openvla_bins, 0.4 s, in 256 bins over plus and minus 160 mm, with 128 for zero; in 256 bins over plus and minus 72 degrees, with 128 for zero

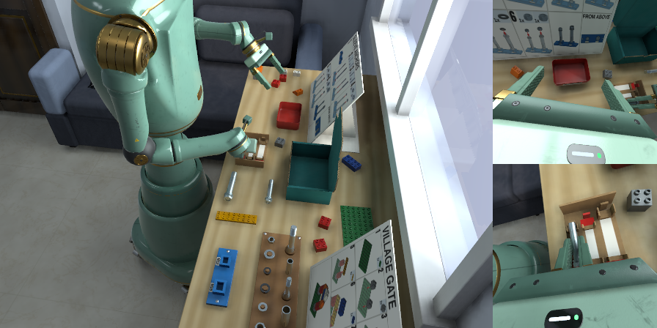R -12 -62 1402, 10 4 99, 99 12 -11, 13. L 106 -325 1449, 64 72 27, -46 63 -62, 110. Base. Camera 980, 0 -70 -71

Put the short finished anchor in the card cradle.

128 128 128 128 128 128 65 128 128 128 128 128 128 255 128 128 128
